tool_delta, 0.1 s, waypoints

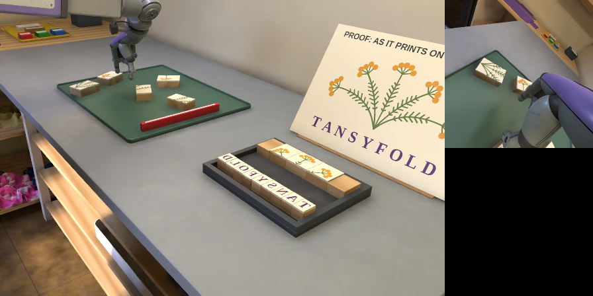R -280 373 1192, 0 100 -1, -68 1 74, 34, tips 15 11 122, 15 84 123, 7 36 86, -9 31 78, -18 32 70. Base. Camera 443, 1 46 89, 100 -2 0

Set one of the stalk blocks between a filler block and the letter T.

R485597504499500466501t500499500i500500500m500500499r500500499l501500499 B500500500
